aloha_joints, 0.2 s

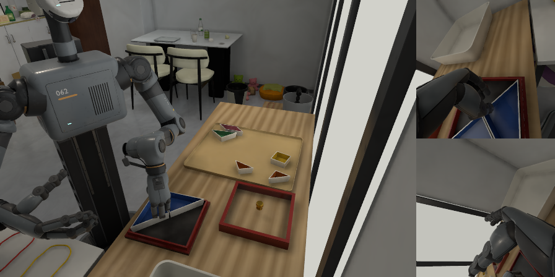R joints 8 35 11 101 -76 59 -125, 551 -195 373, 4 98 17, 92 3 -39, 96, tips 17 -13 122, 29 106 123, 6 107 125, -18 107 121. L joints 12 24 -44 123 15 -89 35, 438 33 75, -20 3 -98, -91 37 20, 18, tips 17 -30 123, 25 -64 124, 6 -64 124, -13 -40 66. Torso joints 669. Base. Camera 1044 -256 766, -64 56 -54, 67 74 -2
[0.217, 0.416, -0.776, 2.143, 0.254, -1.559, 0.613, 0.18, 0.017, -0.030, 0.123, 0.025, -0.064, 0.124, 0.006, -0.064, 0.124, -0.013, -0.040, 0.066, 0.132, 0.606, 0.185, 1.769, -1.326, 1.035, -2.187, 1.00, 0.017, -0.013, 0.122, 0.029, 0.106, 0.123, 0.006, 0.107, 0.125, -0.018, 0.107, 0.121, 0.669, 0.000, 0.000, 0.000]

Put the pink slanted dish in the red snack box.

[0.246, 0.419, -0.684, 2.194, 0.283, -1.647, 0.638, 0.18, 0.017, -0.029, 0.123, 0.025, -0.064, 0.124, 0.006, -0.064, 0.124, -0.013, -0.040, 0.066, 0.132, 0.606, 0.184, 1.770, -1.327, 1.034, -2.186, 1.00, 0.017, -0.013, 0.122, 0.029, 0.106, 0.124, 0.006, 0.107, 0.125, -0.018, 0.107, 0.121, 0.669, 0.000, 0.000, 0.000]
